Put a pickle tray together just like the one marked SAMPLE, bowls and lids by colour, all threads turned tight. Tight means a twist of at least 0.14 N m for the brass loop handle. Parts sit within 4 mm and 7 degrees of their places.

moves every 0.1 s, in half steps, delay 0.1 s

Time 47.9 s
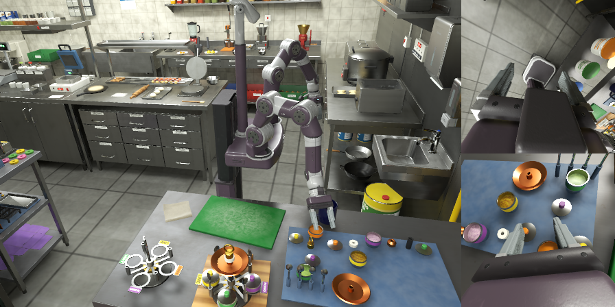C530 R592738498514568428402500481059e570631550 L621706708515598485511483402094e574598692

R618508502499472498500
R618506502499476498500
R618506502501480498500
R615506501501482498500
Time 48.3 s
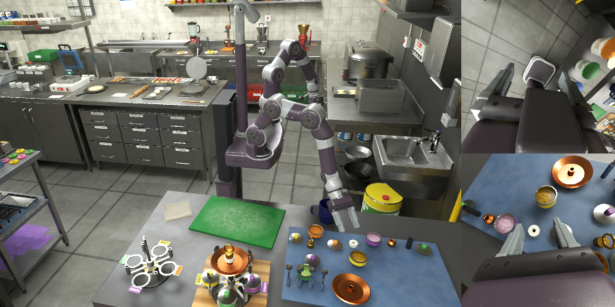C530 R617740499526568432407499463059e579637552 L621706707515598485511483402094e574598692

R616504499499482498500
R616502499499484498500
R616502497501484498500
R615502495501482498500
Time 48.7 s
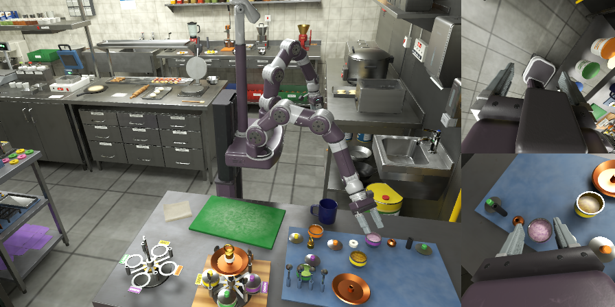C530 R642741498534568435412500453059e588645552 L621706707515598485511483402094e574597692

R605500496499482498500
R590498494499486498500
R571498493499488498500
R549498496499490498500
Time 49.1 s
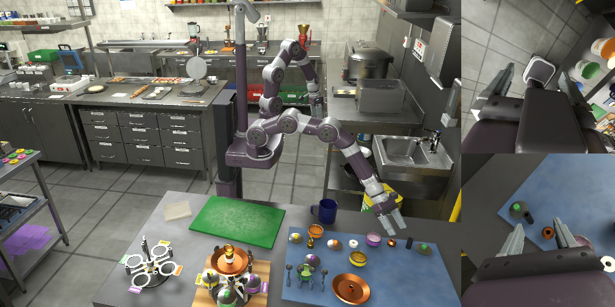C530 R663742496540569439417500445059e595654551 L621707707515598485511483402094e574597692

R527496498
hold
hold
hold
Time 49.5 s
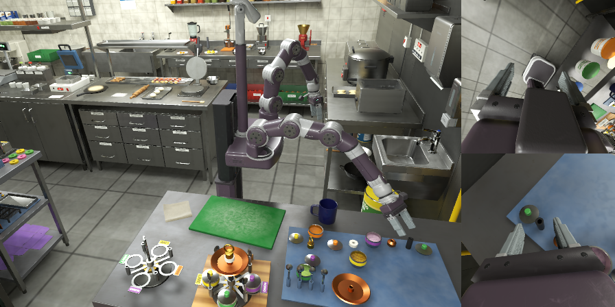C530 R668742496542568440419500442059e596656551 L621706708515598485511483402094e574597692

hold
hold
R496500499
R495500497
R495498497
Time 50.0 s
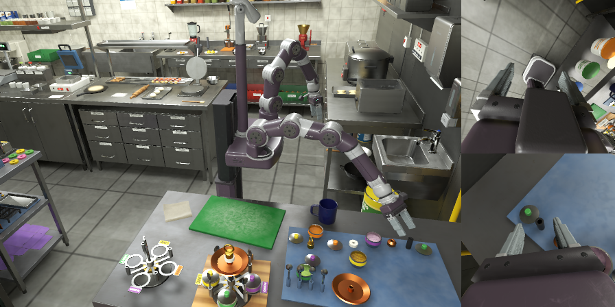C530 R668742496543568441419500442059e596656551 L621707708515598485511483402094e574597692

hold
hold
R505508490500500500471
R513516480
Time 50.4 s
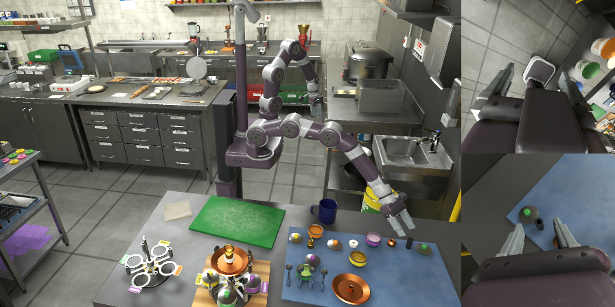C530 R669743495543568441419500442041e596657550 L621706708515598485511483402094e574597692

R515528475
R516536476
R510532484
R504522493
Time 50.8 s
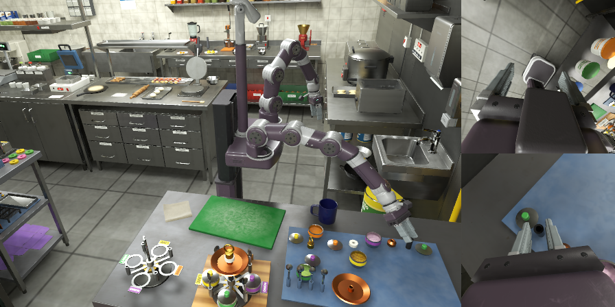C530 R672750490542569441419500442030e597668548 L621706707515598485511483402094e574597692

R499512498
R498506499
R498504501
R500502500
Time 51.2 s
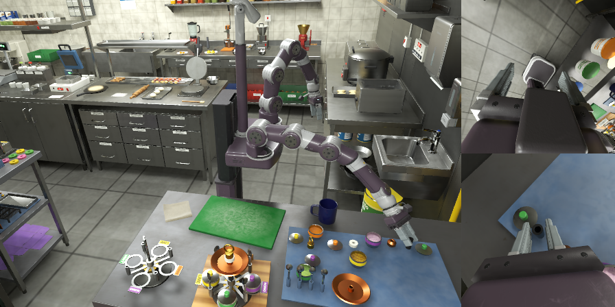C530 R672752490542568441419500442030e597671548 L621706708515598485511483402094e574597692

R498500501
hold
hold
R496498501499500498469
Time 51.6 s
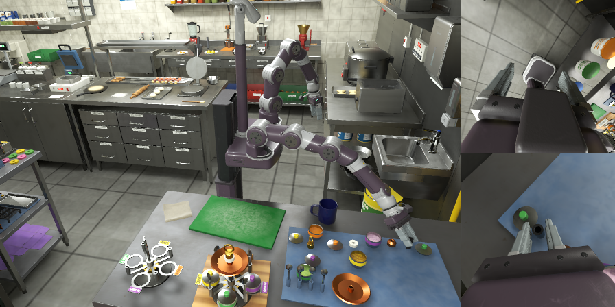C530 R672753490543568441419500442030e597671548 L621707707515598485511483402094e574597692

hold
R498498501
hold
hold
